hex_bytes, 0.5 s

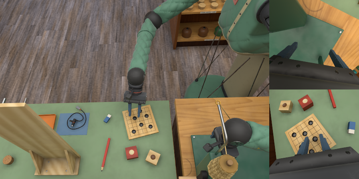R -59 973 476, -9 81 -58, -99 0 14, 36. L 293 862 247, 0 100 0, -12 0 99, 110. Camera 1026, -5 84 54, 100 6 0

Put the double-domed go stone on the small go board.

84B7FA38C800800800AD07FA8027FB800800800000
